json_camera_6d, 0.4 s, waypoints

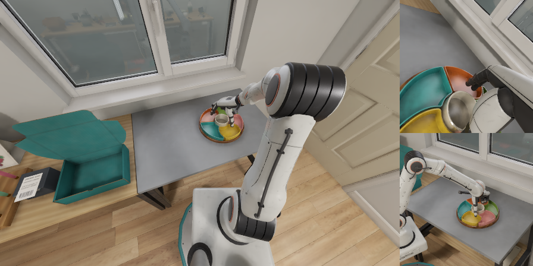R 149 -99 899, 0 60 80, -71 -56 42, 136, tips 21 -16 175, 34 149 177, 9 149 178, -14 57 94, -30 56 85. Base. Camera 727, 0 -60 -80
{"arm": {"position": [0.149, -0.099, 0.899], "rotation": [-0.700, 0.574, -0.426, -0.715, -0.560, 0.420], "gripper": 0.136, "thumb": [0.021, -0.016, 0.175], "index": [0.034, 0.149, 0.177], "middle": [0.009, 0.149, 0.178], "ring": [-0.014, 0.057, 0.094], "little": [-0.030, 0.056, 0.085]}, "base": [0.000, 0.000, 0.000]}

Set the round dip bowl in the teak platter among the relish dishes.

{"arm": {"position": [0.149, -0.105, 0.891], "rotation": [-0.700, 0.574, -0.426, -0.715, -0.560, 0.420], "gripper": 0.136, "thumb": [0.021, -0.016, 0.175], "index": [0.034, 0.148, 0.177], "middle": [0.009, 0.149, 0.178], "ring": [-0.014, 0.057, 0.094], "little": [-0.030, 0.055, 0.085]}, "base": [0.000, 0.000, 0.000]}
